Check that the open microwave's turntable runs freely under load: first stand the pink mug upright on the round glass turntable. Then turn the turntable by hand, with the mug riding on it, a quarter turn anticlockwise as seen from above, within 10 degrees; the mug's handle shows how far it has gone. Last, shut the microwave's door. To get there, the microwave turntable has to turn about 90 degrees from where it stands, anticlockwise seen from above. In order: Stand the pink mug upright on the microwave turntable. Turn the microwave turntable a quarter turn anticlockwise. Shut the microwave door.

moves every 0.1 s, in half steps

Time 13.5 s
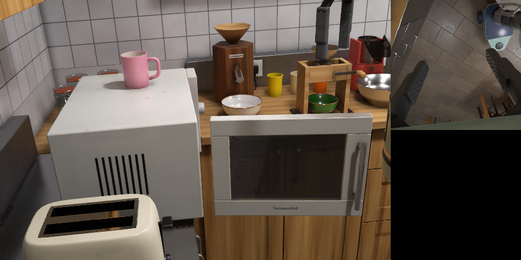C524 R554545426500600500564500576080e616450487

hold
R490504515499498504500
R473512539498494513500
R449520570497488522500e514490536
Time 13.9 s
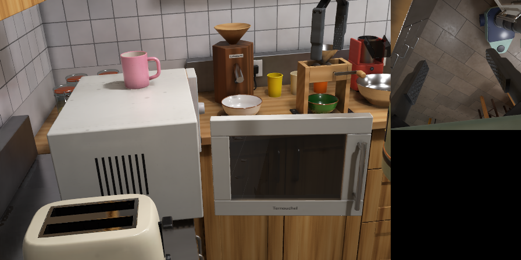C524 R551547429496600499563503578080e617450488

R432524594497484529500e516488550
R423528607496482534500e517490553
R420530612495482535500e517490549
R421530611494480537500e519492540
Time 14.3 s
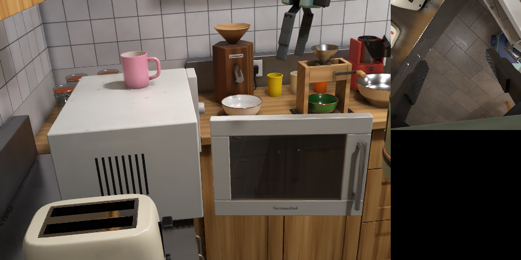C524 R538552447477597495553517583080e620448496

R421528611495480538500e514494532
R421528611497482537500
R419526609497482537500
R420526612498484535500
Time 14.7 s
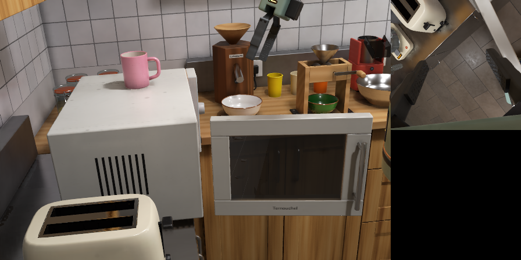C524 R524557466458590489538529588080e621448502

R421526613499484536500
R423528615502486533500
R423526612504486532500
R423528615507488532500
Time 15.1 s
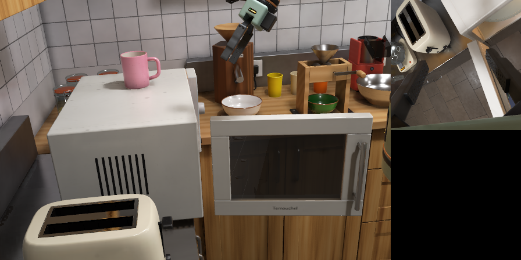C524 R511561485442580485524533591080e616450511

R423526615508490530500
R425528616512492528500
R425526616513494526500
R424528617518496527500
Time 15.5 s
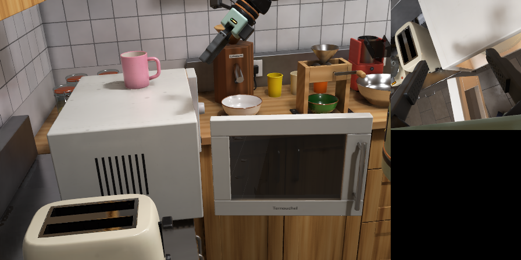C524 R498566505431571487514530594080e607455518

R425528618519498525500
R425528618523500523500
R425526618526504523500e434544490
R425526618527506521500e430550485
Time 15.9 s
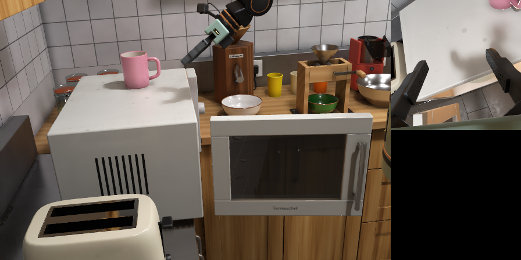C524 R487571523423563494510521597080e597462521

R425526618528506522500e429554487
R427524615527506521500e430560495
R432524611525506520500e434562500
R444520595520504516500e444556503
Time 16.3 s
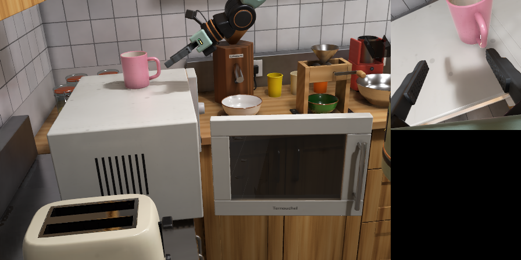C524 R473576545415552507512506599080e585472521

R455514571517504514500e456546504
R471508546
R485502521507502505500
hold
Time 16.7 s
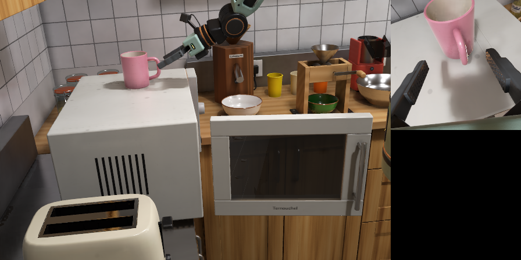C524 R468577553413547511513500599080e579478522

R500498500
hold
hold
R486500503
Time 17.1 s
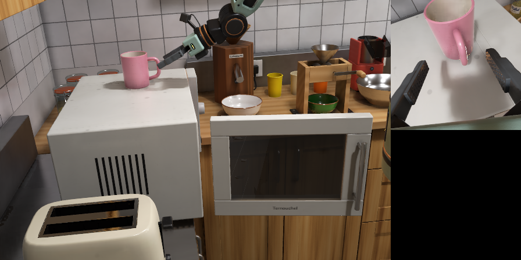C524 R468577553412547511513500599080e579478522

R462500505
R439502507
R425504509499502502500
R429508507
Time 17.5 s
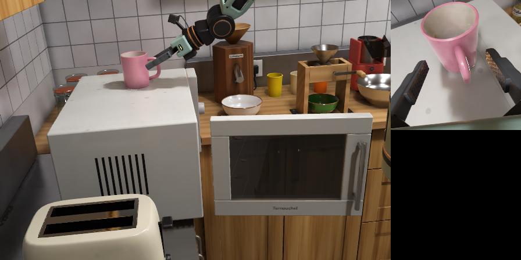C524 R458578554412547512513500599080e576483523

R439512507
R449516506
R454520507
R459520506
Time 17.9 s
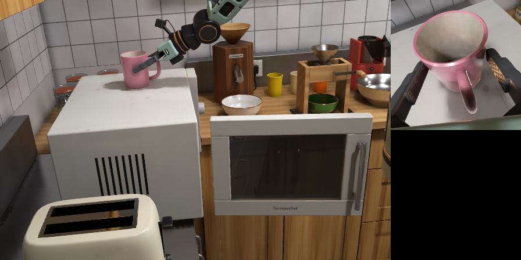C524 R449581556412547512513500599080e571491525

R465518505
R476512503
hold
hold
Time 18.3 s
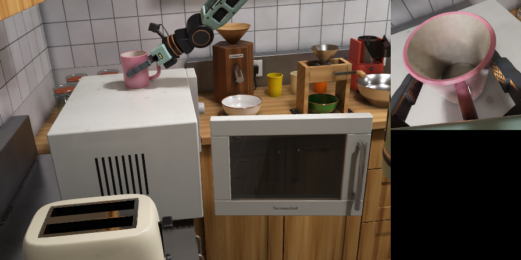C524 R445583556412547512514500599080e568496526

R501500498500500500460
R500500500500500500460
R500500500500500500460
hold
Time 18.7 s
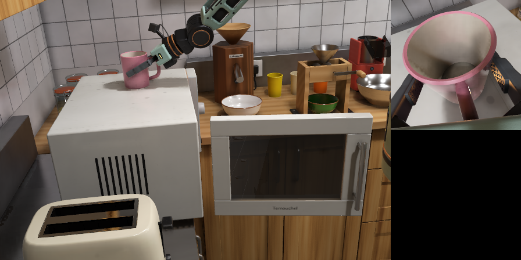C524 R445583556412546512514500599078e568496527

R502498501500500500490
R502498501500500500490
R502498501500500500490
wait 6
R501496498
hold
hold
R503482499
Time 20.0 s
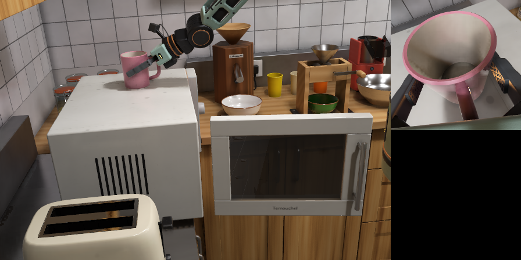C524 R445583556412547512514500599078e568496527

R506468499
R514454500
R522454500
R519464501
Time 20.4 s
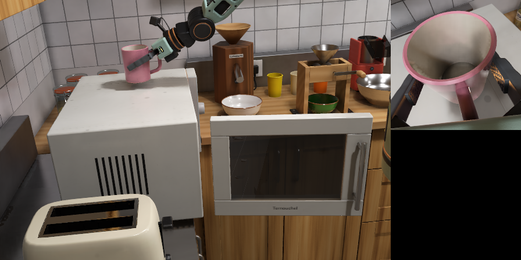C524 R446577556412547512514500599078e571492527

hold
hold
hold
hold
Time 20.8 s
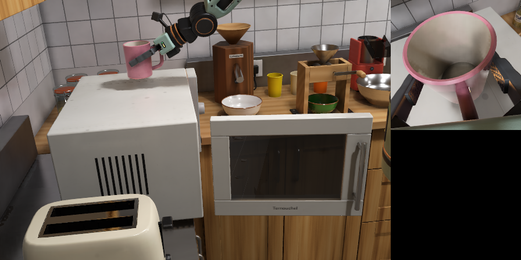C524 R447576556412547512514500599078e572490527

R531496490500496500500
R562496477500492500500
R599494466500490500500e541436482
R619494458502488501500
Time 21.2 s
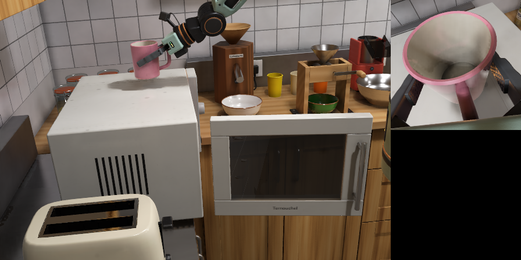C524 R453575554412547509511500599078e576484526

R630496454500486500500
R632498450500484500500
R634496454501484498500
R633498451500484500500
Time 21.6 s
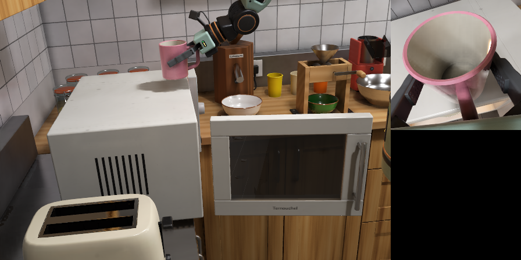C524 R478575546412547502502500600078e586472524

R631508452500486500500
R623528452500486500500
R603560457500488500500
R576592460e461536504
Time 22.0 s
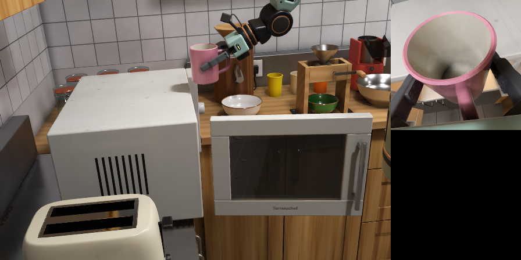C524 R499579538412547495494500600078e592467524

R543618469e428570506
R522632476500498500500e414592508
R509634480e412606512
R508636479
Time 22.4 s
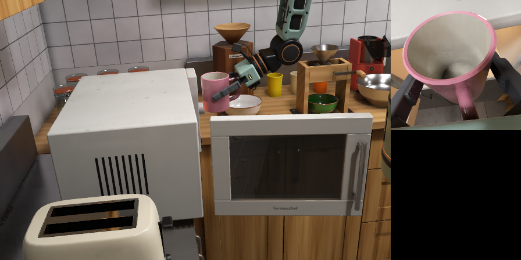C524 R504600533412547493492500600078e578481525

R502632480
R491634484
R468626487
R443612485
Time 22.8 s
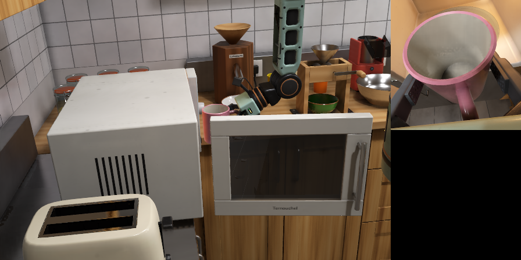C524 R502623530412547493492500600078e566501527

R414584484
R390558482e468574476
R373534483
R366516483
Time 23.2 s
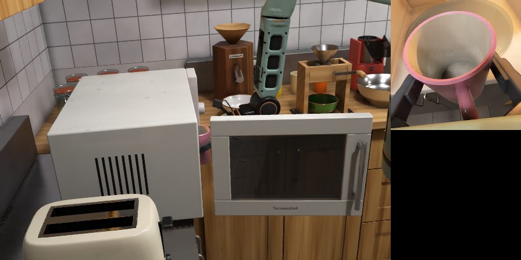C524 R485636528412547493492500600078e560516524

R366504483
R371500486
R388500490
R410502493
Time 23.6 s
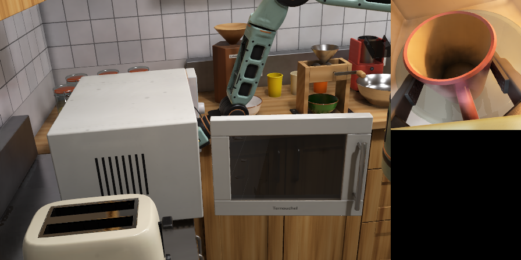C524 R463638525412547493492500600078e557525521

R439506494
R461512497
R480516498500500500500
R491518499
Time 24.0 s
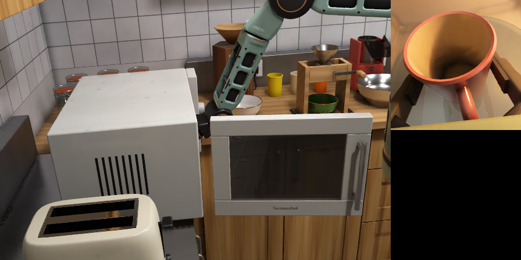C524 R454641524412547493492500600078e556532521

R497512501
R500506500
hold
hold
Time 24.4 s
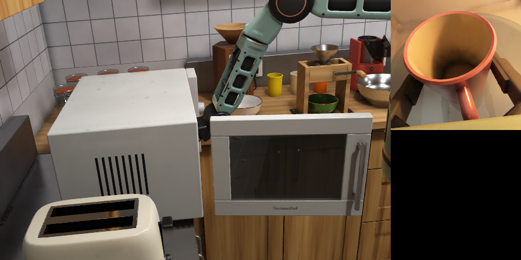C524 R454643524412547493492500600078e556534521

R500500500501500498510
hold
hold
R500500500500500500500
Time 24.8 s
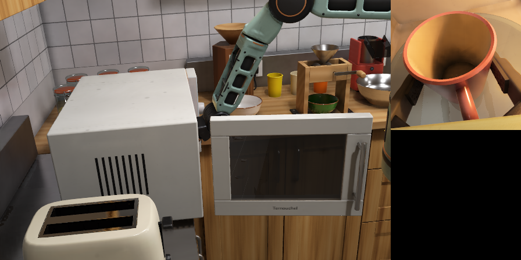C524 R454643524412547493492500600078e555534521

hold
R503498499
hold
hold
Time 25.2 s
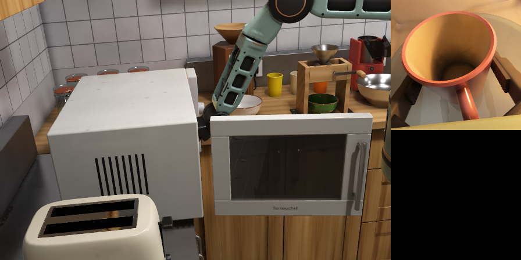C524 R454643525412547493492500600080e556534521

hold
hold
hold
hold
